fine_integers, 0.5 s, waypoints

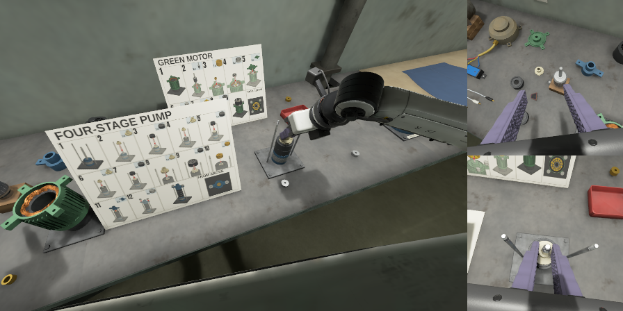R 496 -245 142, 52 6 -85, 13 -99 1, 21. L 358 610 331, 44 37 -82, 65 -76 0, 63. Base. Camera 144 -12 530, 60 -10 -79, -16 -99 0
49563,-24513,14178,-29905,-1997,-8378,2114,35819,61025,33053,-26403,-9735,-8353,6338,0,0,0

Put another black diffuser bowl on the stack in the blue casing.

49385,-24424,14572,-29895,-2002,-8349,3614,35716,61160,32690,-26342,-9844,-8330,6338,0,2,1
